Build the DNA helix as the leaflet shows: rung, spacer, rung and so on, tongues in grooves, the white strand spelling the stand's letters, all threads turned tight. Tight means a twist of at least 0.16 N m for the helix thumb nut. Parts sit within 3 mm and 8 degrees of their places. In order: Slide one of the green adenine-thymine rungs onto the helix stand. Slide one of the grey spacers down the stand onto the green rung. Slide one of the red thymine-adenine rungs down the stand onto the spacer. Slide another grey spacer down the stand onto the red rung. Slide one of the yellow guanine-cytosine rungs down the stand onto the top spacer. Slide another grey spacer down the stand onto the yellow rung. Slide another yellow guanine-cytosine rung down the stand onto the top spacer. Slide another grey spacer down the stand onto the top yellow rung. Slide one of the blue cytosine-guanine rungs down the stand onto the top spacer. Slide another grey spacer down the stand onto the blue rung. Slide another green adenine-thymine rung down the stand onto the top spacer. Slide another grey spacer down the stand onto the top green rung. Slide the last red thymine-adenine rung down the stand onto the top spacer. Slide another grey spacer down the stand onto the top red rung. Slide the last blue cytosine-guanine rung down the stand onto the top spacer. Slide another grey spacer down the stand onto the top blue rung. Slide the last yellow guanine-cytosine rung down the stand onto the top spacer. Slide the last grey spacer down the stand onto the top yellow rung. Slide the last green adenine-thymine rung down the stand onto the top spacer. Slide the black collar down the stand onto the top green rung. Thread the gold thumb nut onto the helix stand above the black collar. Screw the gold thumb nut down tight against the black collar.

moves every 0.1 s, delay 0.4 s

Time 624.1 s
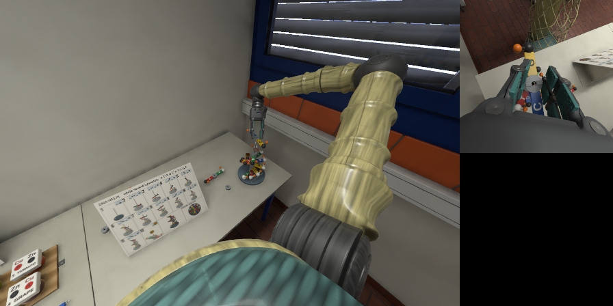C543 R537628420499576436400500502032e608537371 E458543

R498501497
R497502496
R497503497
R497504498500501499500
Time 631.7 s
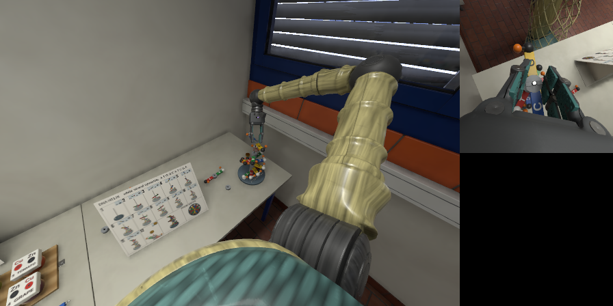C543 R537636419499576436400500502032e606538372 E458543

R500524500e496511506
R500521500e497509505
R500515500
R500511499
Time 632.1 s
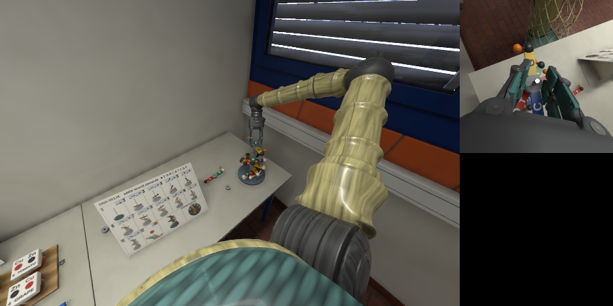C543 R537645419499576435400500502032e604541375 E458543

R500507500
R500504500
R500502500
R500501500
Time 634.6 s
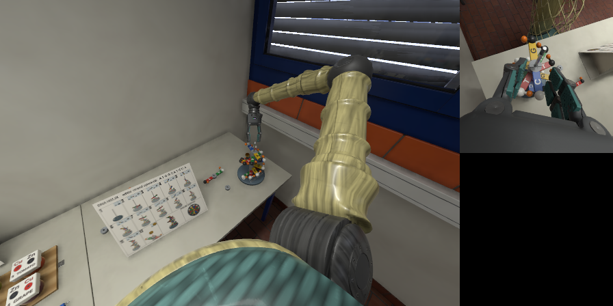C543 R532641434502576435400499495046e584537381 E458543

R450512484501484500500
R457521477501484500500e467509509
R467530473500484500500e476513508
R477535470500485501500e481513507
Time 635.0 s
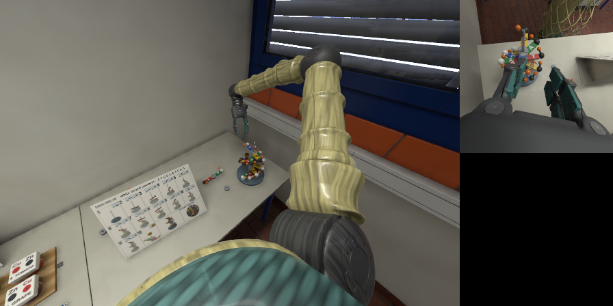C544 R513636437516576437403500475046e563534384 E458543

R485539470500485501500e484511505
R493542470500484501500e485511505
R498544470500484501500e486509504
R498542468500485501500e486510504
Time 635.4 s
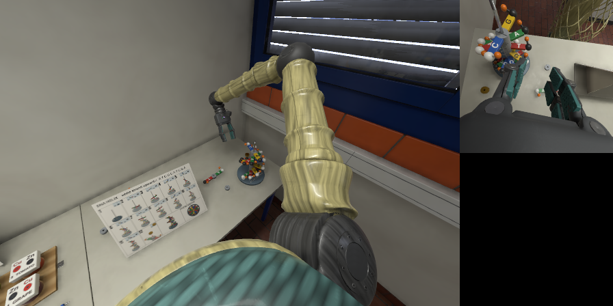C543 R495645429534576445414501449046e547535391 E458543

R497539465500485501500
R498538463501484500500
R501539464501484500500e482511503
R504538469500485501500e485515504
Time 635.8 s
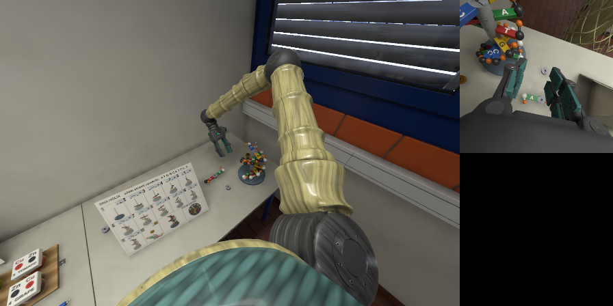C543 R493661418544576453426500432046e542538393 E458543

R507535475500487501500e486513503
R508530481500490501500e487511502
R505522486500495500500e492510502
R502513491500498500500
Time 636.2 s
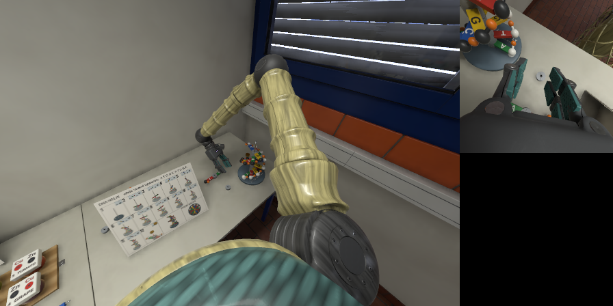C543 R494681402555576466447500415046e533544396 E458543

R501507495
R501503498
hold
hold
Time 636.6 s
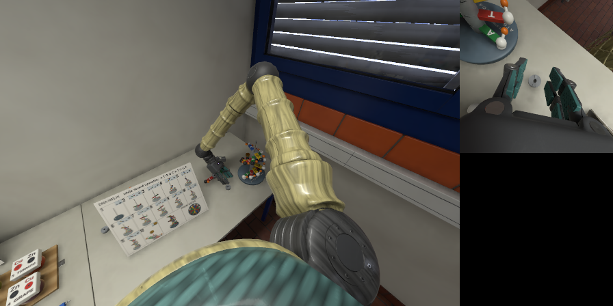C543 R496692394559576473458500409046e528548396 E458543

hold
hold
R500500499
hold
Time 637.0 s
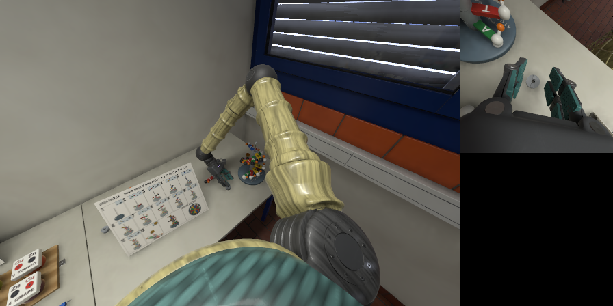C543 R496694393559576473458500409046e527549397 E458543

R502506498
R505512495
R505516495
R503516497e498511502
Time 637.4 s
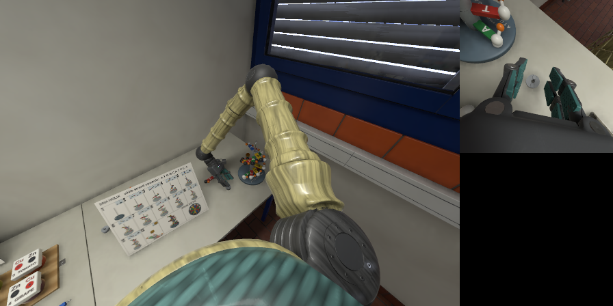C543 R496694393558576473458500409046e528549397 E458543

R501514499e499511502
R501511499
R500507500
R499504500
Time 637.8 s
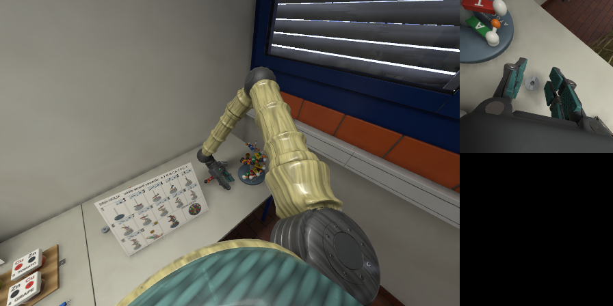C543 R498700392559576473458500409046e526553398 E458543

hold
R500500499
hold
hold
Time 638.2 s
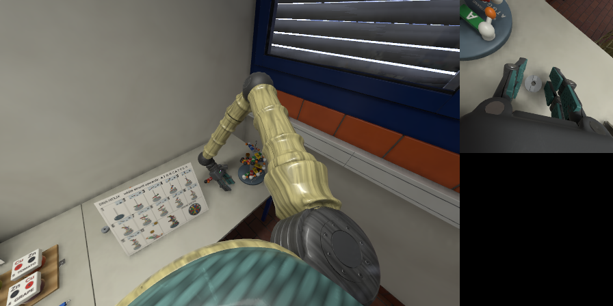C543 R498704392559576473458500409046e525556398 E458543

R500500499501500500460
R500500499500500500460
R499499500500500500461
hold
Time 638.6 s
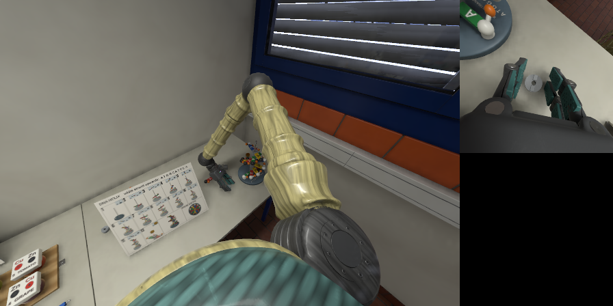C543 R498704392559576473458500409046e525556398 E458543

hold
R500500499
hold
hold
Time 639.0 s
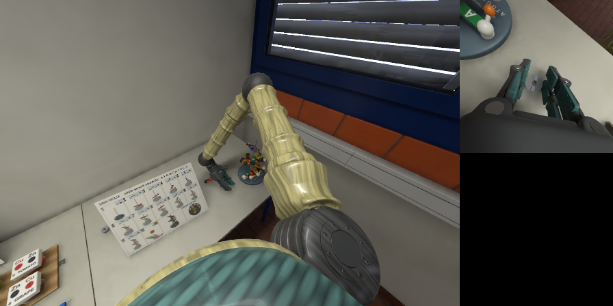C543 R498704392558577473458500409033e525556398 E458543

R500494499
R500487499
R500476500e512484498
R500466500
R501457500500501500500
R502450501500502499500e522467492
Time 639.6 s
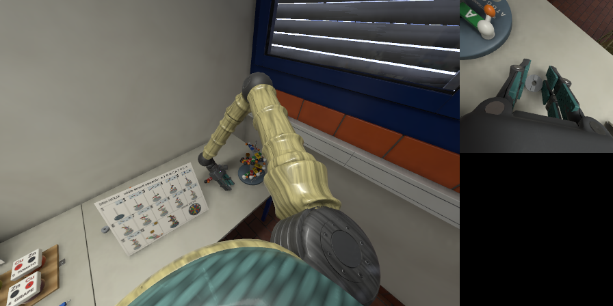C543 R498703391558577473458500409033e526554397 E458543

R504447502499502499500e526468491
R506448503499502499500e526470490
R507449505e527469488
R509449507500502499500e527471487
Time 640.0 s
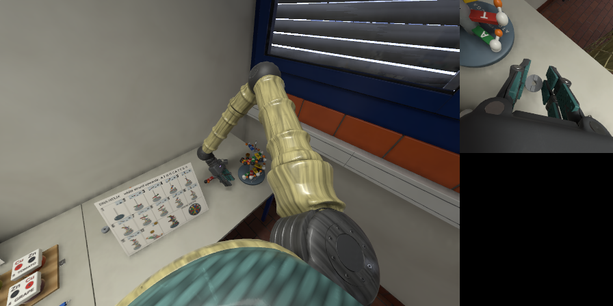C543 R499687392558577473458500409033e534541395 E458543

R512449508e529472486
R515450510499502499500e530475485
R518452512e531478485
R520454515500501499500e530482485
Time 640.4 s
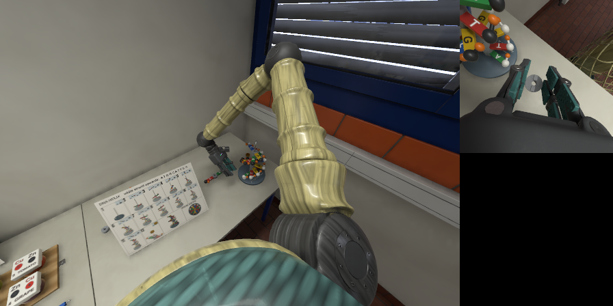C543 R501665394557577472455500410033e547528390 E458543

R523456518500502499500e531483484
R527459519e531487484
R530464522500501498500e530491486
R533469525500501498500e529494487
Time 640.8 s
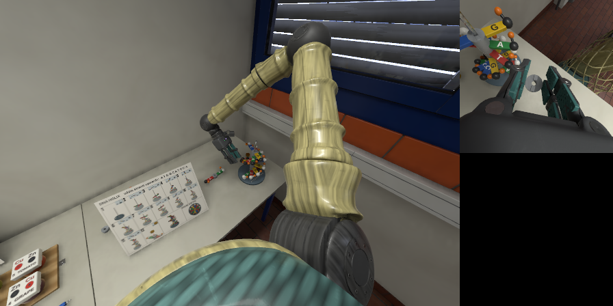C543 R508644399556577470453500412033e562518383 E458543

R537477527500502499500e527498489
R538485528e525502491
R534498524500501499500e517507497
R526510519e509510502
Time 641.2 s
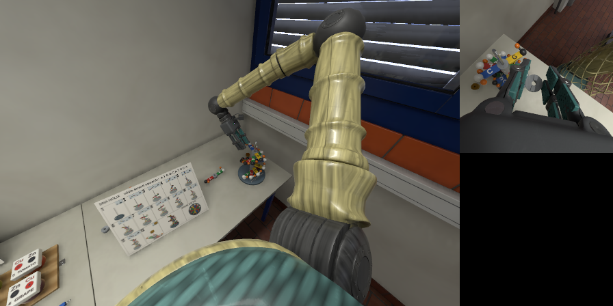C543 R520627408555577469451500413033e576514376 E458543

R515514512e502509504
R506513506500500499500e499507504
R502509501e498505504
R500506499
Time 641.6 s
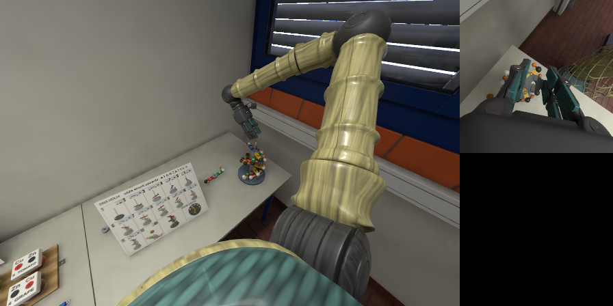C543 R535623418554577467449499414033e585517374 E458543

R500503499
hold
R500500500
hold
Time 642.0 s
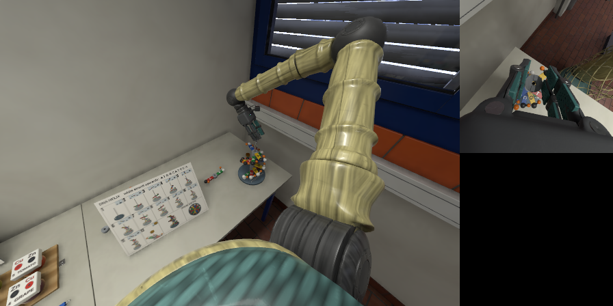C543 R538628421555576467449500414033e584519376 E458543

hold
hold
R499500498
R499502496
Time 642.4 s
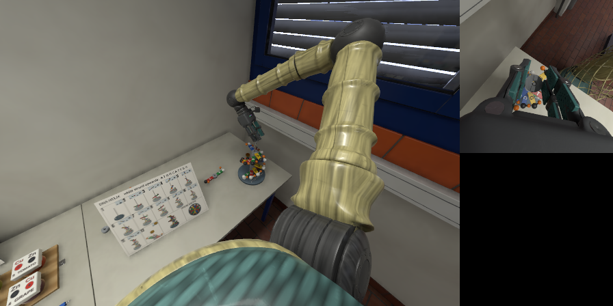C543 R538629421555577467449500414033e584519376 E458543

R500503496
R500504498
R500505500
R499505500
R499505499
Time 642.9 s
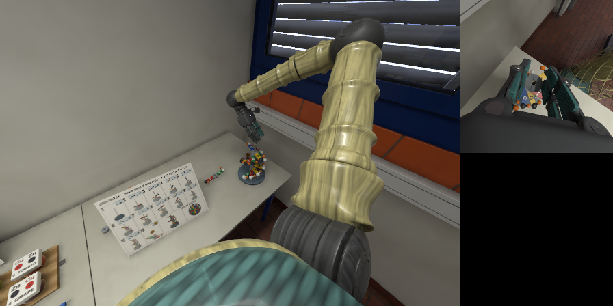C543 R538630420555577467449500414033e584519376 E458543

R499504499
R500502499
hold
hold
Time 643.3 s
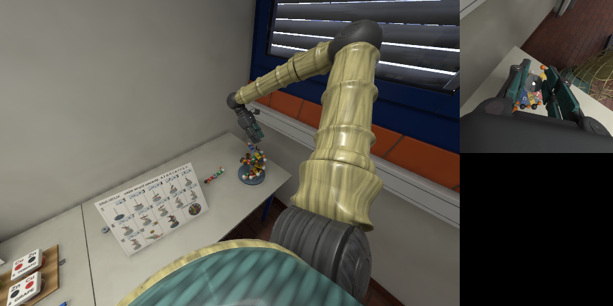C543 R538632420555576467449500414033e584520376 E458543

R499500499
R499503499
R500505499e501505502
R500507499e501506502
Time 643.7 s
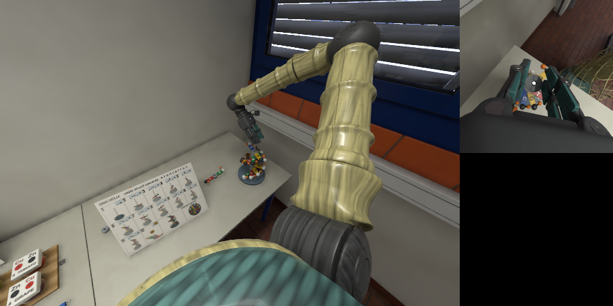C543 R538633420555577467449500414033e583520377 E458543

R500509500e499505503
R500510500e498505504
R499512499
R499516499
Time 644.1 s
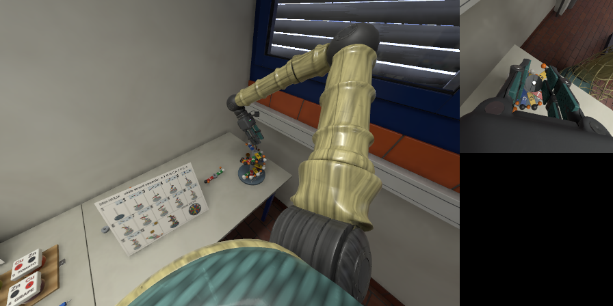C543 R538635420555577467449500414033e583522378 E458543

R500520499
R500519499e497510506
R499517499e498510505
R500513499
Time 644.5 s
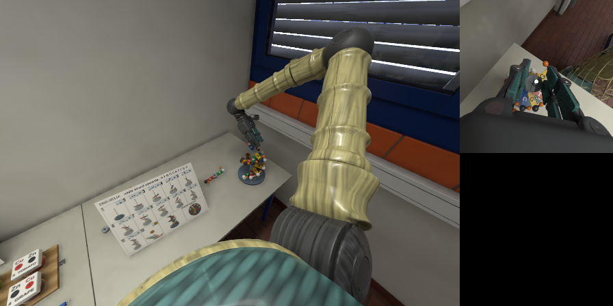C543 R538641420555576467449500414033e581524380 E458543

R500509499
R499504500
R499503499
R500502499
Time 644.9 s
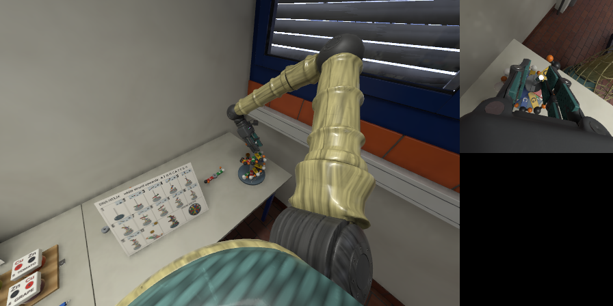C543 R538649420555576467449500414033e580528382 E458543

R500501499
hold
hold
R500500500
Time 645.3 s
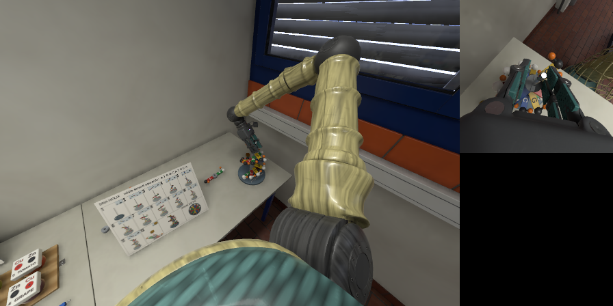C543 R538651420555577467449500414033e579528383 E458543

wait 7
R500499499500500500513
hold
hold
R499500500
hold
hold
R498498500
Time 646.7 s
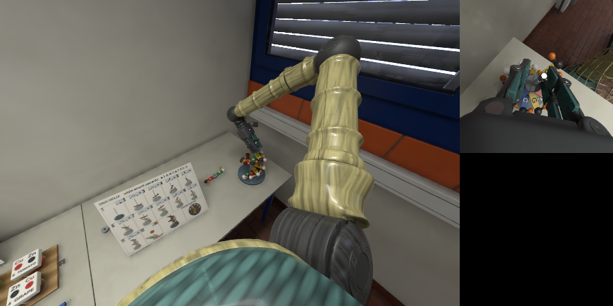C543 R538650420555577467449500414033e579528382 E458543

R493495503
R485490507
R476484512e481495504
R469479515500502500500e476495505
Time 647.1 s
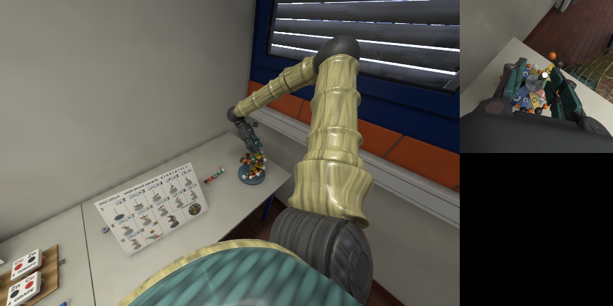C543 R538651420555577467449500414046e579528383 E458543

R461478516500507500500e469495507
R455480514500512500500e465498508
R450485509500514500500e463501509
R448491503500515500500e463503508
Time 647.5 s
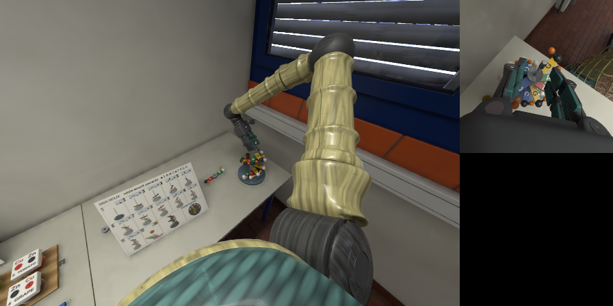C543 R532647424555577467449500414046e574527384 E458543

R447496498500516500500e464506508
R446501494500516500500e466508507
R446503491500516501500e468508506
R447506489500516501500e470508505
